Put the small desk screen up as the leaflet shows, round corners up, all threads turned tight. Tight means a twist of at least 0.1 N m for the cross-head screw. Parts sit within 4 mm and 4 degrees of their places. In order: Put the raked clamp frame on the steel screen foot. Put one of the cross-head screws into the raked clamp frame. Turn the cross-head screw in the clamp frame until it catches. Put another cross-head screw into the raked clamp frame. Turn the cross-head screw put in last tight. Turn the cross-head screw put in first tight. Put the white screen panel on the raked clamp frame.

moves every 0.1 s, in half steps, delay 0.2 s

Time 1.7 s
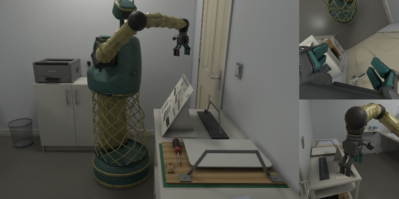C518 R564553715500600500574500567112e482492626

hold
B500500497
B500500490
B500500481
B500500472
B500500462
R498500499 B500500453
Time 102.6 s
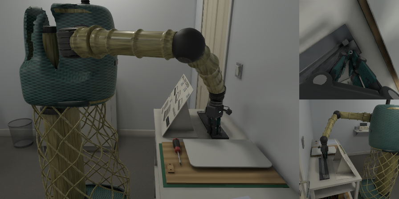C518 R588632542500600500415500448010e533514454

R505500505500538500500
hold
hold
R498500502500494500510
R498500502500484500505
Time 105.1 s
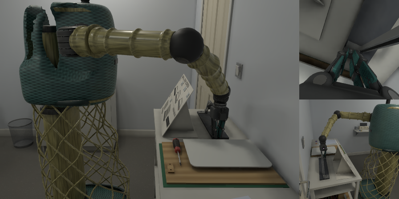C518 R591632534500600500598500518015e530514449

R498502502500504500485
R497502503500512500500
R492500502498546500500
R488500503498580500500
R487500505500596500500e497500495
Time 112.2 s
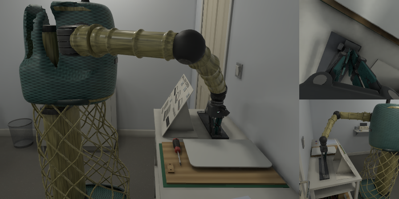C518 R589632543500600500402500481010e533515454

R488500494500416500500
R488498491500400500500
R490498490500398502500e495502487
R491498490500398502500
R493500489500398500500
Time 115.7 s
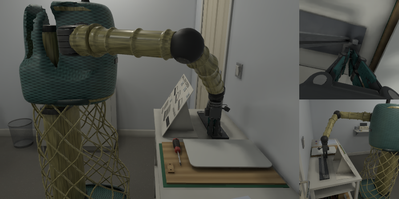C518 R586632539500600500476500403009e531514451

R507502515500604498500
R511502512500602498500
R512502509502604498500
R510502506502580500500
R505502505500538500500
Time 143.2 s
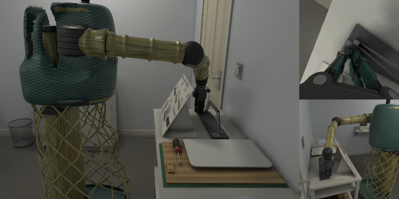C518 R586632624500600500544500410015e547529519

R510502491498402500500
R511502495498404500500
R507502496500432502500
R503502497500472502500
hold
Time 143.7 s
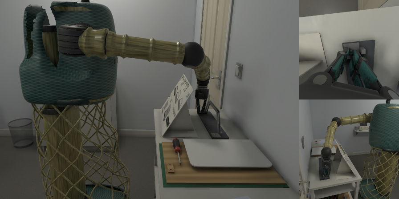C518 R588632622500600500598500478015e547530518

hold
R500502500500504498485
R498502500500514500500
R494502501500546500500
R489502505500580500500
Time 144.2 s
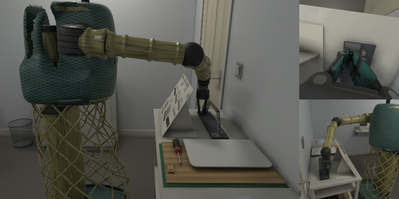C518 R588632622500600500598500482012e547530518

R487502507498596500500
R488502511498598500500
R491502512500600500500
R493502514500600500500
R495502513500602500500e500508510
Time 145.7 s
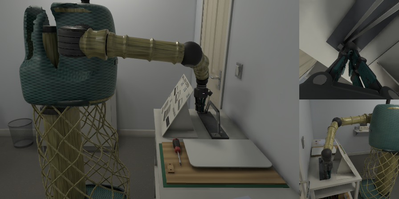C518 R588632630500600500403500476010e547530526

R502500502498526500500
hold
R498500502500500500500
hold
hold
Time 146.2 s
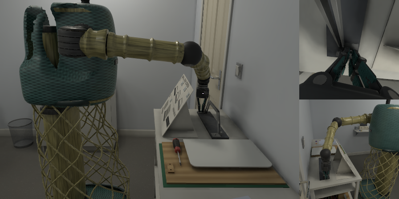C518 R590632630500600500401500516010e547529526

R498500502500496500510
R497500503500486500505
R494500501500450500500
R489498498498412500500
R485498495500396500500
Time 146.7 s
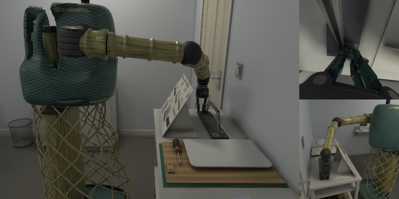C518 R589632630500600500400500507015e547529526

R486498493500394500500
R488498491500396500500
R490500490500396502500
R493500489500398502500
R495500487500398500500e500506484
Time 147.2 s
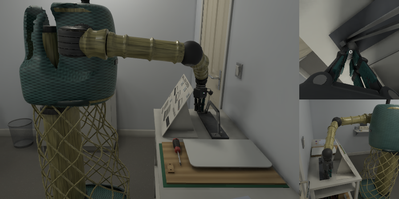C518 R586632628500600500438500422015e547529523

R499500486500398500500
R501500485500398500500
R503500487500400500500
R506500488500400500500
R508500488500402500500
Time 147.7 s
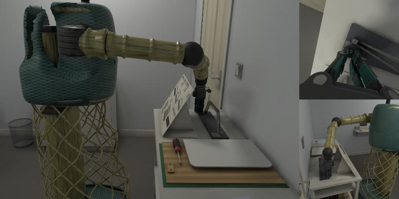C518 R585632625500600500529500404015e547529519

R510500490498402500500
R511500493498402500500
R511502495500408502500
R507502496500440502500
R503502497500478500500
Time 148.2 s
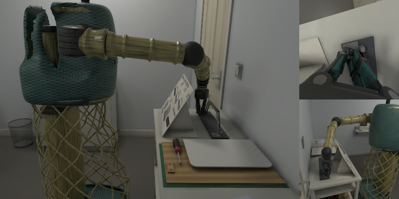C518 R588632622500600500594500466015e548529518

hold
hold
R498502500500504500493
R497502503500514500493
R493502504500546500487
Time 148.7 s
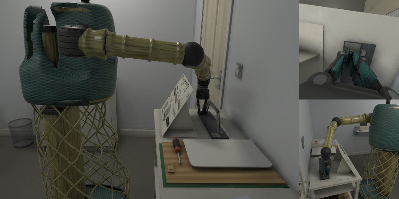C518 R588632622500600500599500484015e548529517

R489502507500580500500e501504504
R488502509500596500500e501504506
R490502510500598500500e499502506
R491502512500600500500e500502510
R493502514498602500500e499502515
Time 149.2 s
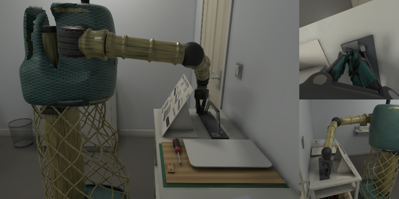C518 R586632623500600500572500430010e548530518

R495502515498602500500
R499502515500602500500
R502502516500602500500
R506502515500602500500
R507502513500602500500
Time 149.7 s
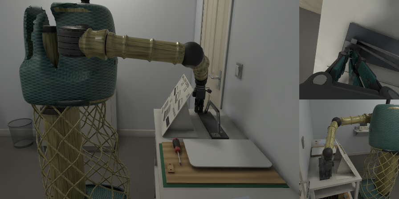C518 R585632626500600500485500401010e547530522

R509502512500602500500
R510502510500604500500
R512502508500606500500
R513502505498608500500
R513502501498602500500e498506509
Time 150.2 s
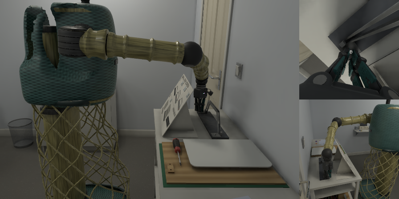C518 R587632630500600501409500457010e547530525

R508502500500566500500
R502502500500526500500
hold
hold
R498502500498496500510
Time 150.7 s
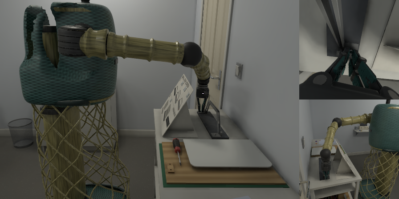C518 R590632630500600500401500517010e547530526

R496500501500484500505
R490500500500448500500
R487500499500412500500
R487500497500396500500
R488500492500394500500
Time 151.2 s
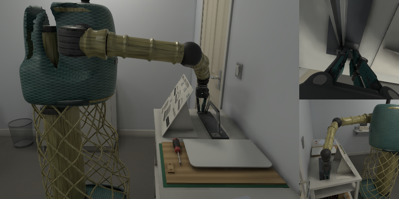C518 R588632630500600500401500490015e547530526

R488500491498396502500
R490500490498398502500
R491500490500398500500
R495500487500398500500
R496500484500398502500
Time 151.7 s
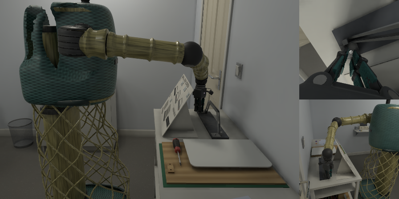C518 R585632628500600500454500411015e547529523

R501500485500398502500
R503500487500398500500
R506500488500400500500
R508500490500402502500
R510500490500402502500
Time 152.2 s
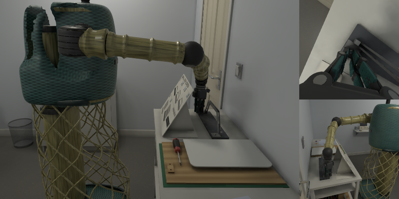C518 R585632624500600500547500412015e548529519

R510502491500402500500e501510494
R511502495500408500500
R508502498500440500500
R504502499500476500500
hold
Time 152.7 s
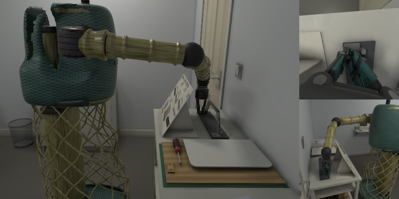C518 R588632622500600500598500479015e548530517

hold
R498502500498506500485
R498502500498514500500
R494502501500546500500
R489502505500580500500
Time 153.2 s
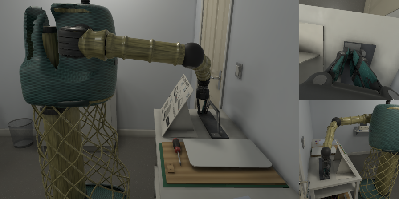C518 R588632622500600500598500482011e548530518

R487502507500596500500
R488502509500598500500
R491502512500600500500
R491502514500602500500
R493502516500602500500
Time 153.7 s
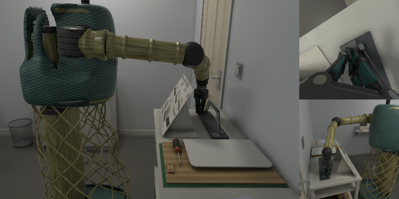C518 R586632624500600500558500418010e548529519

R497502515500602500500e499508513
R500502516500602500500e497510513
R502502516500604500500
R506502515500602500500
R507502513500602500500
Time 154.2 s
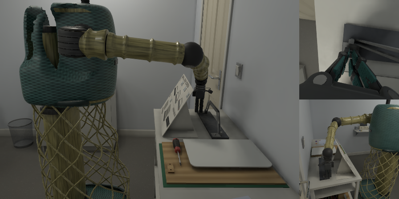C518 R585632627500600500466500406010e547530522

R509502512500606498500
R510502510500608498500
R512502508500606500500
R513502503500602500500
R509502502500568498500
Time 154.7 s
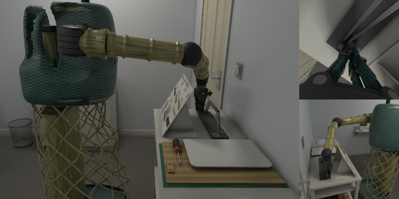C518 R588632630500600500403500476010e547530526

hold
R498502502500504500500
hold
R498502502500500500510
R498502502500496500505
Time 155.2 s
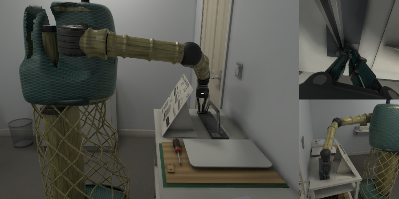C518 R590632630500600500401500516010e547530526

R497502503500488500500
R494502501500454500500
R487500499500416500500
R485500495500396500500
R486500493500394500500
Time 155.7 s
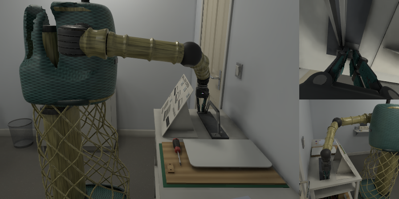C518 R589632630500600500400500492015e547530526

R488500492500396502500
R490500490498396502500
R493500487500398500500
R495500487500398500500
R497500486500398500500
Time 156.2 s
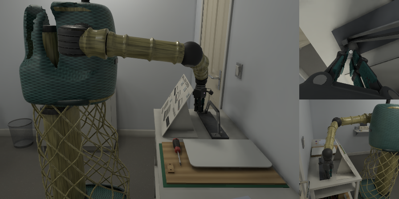C518 R585632628500600500452500412015e547529522

R501500487500398500500e500506484
R503500487500398502500
R505500487500400502500
R508500488500400500500
R510500490500402500500
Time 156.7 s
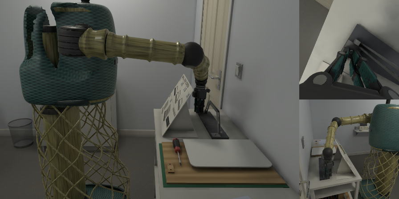C518 R585632624500600500545501411015e547530518

R511500493498404500500
R511502495500406500500
R507502496500434500500
hold
hold
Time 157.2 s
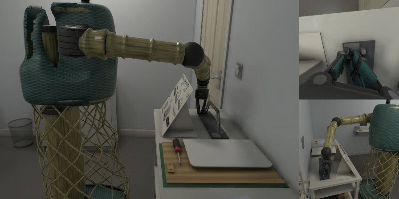C518 R588632622500600500598500479015e547530517

hold
R500502500500504500493
R498502500500514500493
R495502503500546500486
R489502507500580500500
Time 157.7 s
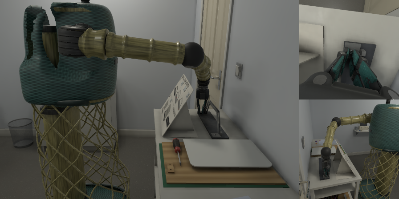C518 R588632622500600500598500480010e547530517

R488502509500596500500
R488502511500598500500
R491502512500598500500e500506508
R493502514500602500500
R495502515500602500500
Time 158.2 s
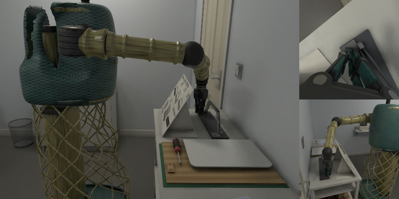C518 R585632624500600500550500414010e548529519

R497502515500602500500
R502502516500604500500
R504502516500604500500
R505502513500604500500
R509502512500604498500
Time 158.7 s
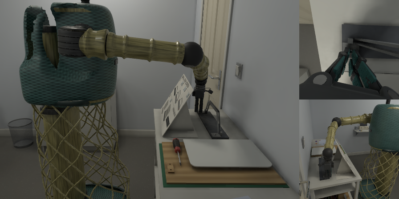C518 R585632628500600500457500410010e547530523

R510502510500604498500
R512502508502606500500
R513502505502606500500e499510506
R513502503500602498500
R508502500500568498500
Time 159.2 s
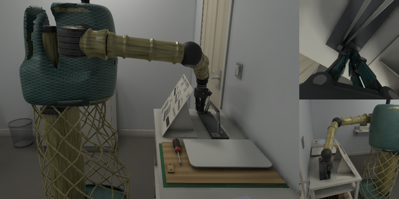C518 R589632630500600500401500486010e547530526

hold
R498502500500504500500
hold
R498502500500498500510
R498502500500496500505
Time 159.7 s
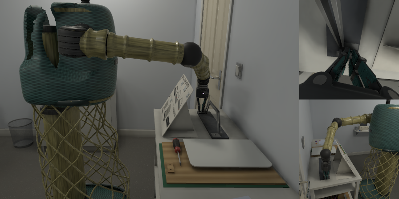C518 R590632630500600500401500517010e547530526

R498502500500488500500
R494500499500454500500
R487500499500416502500
R485498497500396502500
R485498495500392500500
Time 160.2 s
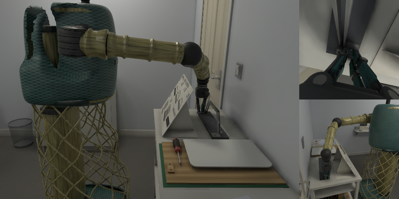C518 R588632630500600500401500483015e547530526

R488500492500394500500
R490500490500396502500
R493498487500398502500
R495498487500398500500
R497500486500398500500
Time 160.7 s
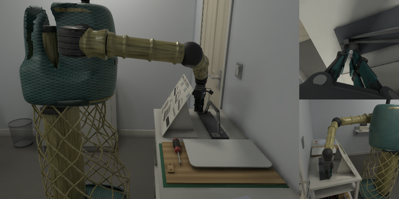C518 R585632628500600500461500408015e547530522

R501500485500400500500
R503500487500400500500
R506500488500398502500
R508500488500400502500
R510500490500402500500
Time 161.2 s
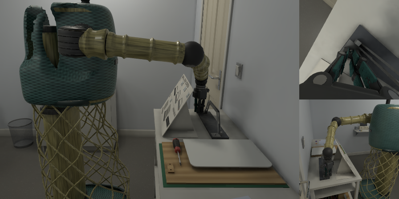C518 R586632624500600500554500416015e548529519

R510502491500404500500
R511502495500406500500
R507502496500436500500
R502502500500474500500
R500502500
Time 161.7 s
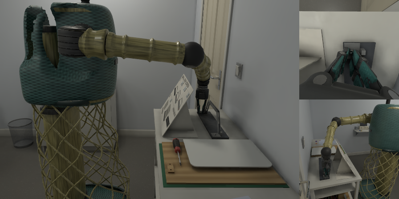C518 R588632622500600501598500482015e548530517

hold
R500502500498502500493
R500502500498504500493
R498502500500510500486
R494502501500540500500e500508498
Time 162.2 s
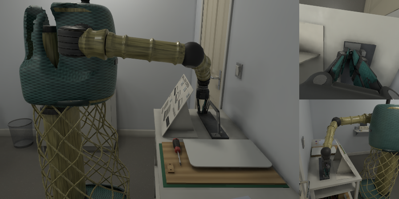C518 R588632622500600500599500483010e548529518

R489502505500574500500
R487502507500594500500
R488502509500598500500
R490502510500598500500
R493502514500600500500
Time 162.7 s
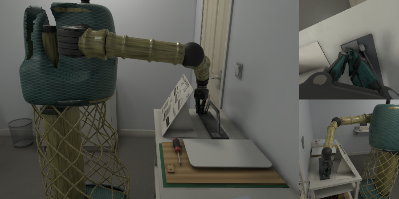C518 R586632623500600500568500426010e548530518

R495502515500602500500
R497502515500602500500
R500502516500602500500
R502502516500602500500
R505502513500602500500
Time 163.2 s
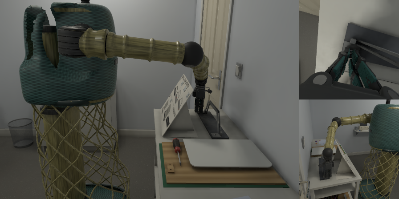C518 R585632627500600500479500402010e547529522

R507502513502602498500e498508511
R509502510500604498500
R512502509500606500500
R513502505500606500500
R513502503500606498500
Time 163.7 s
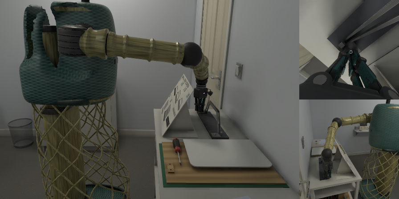C518 R588632630500600500407500463009e547531525

R509502502500574498500
R502502502500532498500
hold
hold
R498502500500496500510
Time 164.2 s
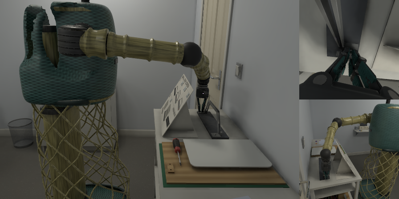C518 R590632630500600500401500517009e547530527

R496502501500484500505
R492500500500448500500
R489500498500412502500
R487498497500396502500
R487498495500394500500
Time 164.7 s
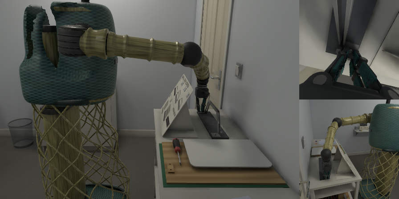C518 R588632630500600500402500480015e547530526

R488500492500394500500
R490500490500396500500
R493500487500398502500
R494500485500398502500
R497500486500400500500
